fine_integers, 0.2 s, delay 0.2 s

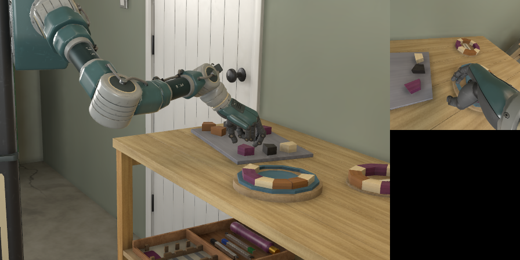R 546 -249 92, 20 34 -92, 86 -52 0, 41, tips 14 19 124, 24 74 125, 6 75 125, -10 40 66, -22 39 60. Base. Camera -103 -1838 565, 29 92 -25, 95 -30 2
54562,-24902,9193,-25251,-14239,-5126,4090,1445,1896,12427,2411,7447,12539,627,7526,12539,-999,4004,6588,-2166,3882,5982,0,0,0

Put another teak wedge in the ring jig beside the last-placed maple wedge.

56515,-14288,9660,-22253,-17868,-4477,4108,1454,1887,12428,2408,7452,12537,630,7519,12543,-1002,4011,6589,-2145,3875,5976,-10,-22,1
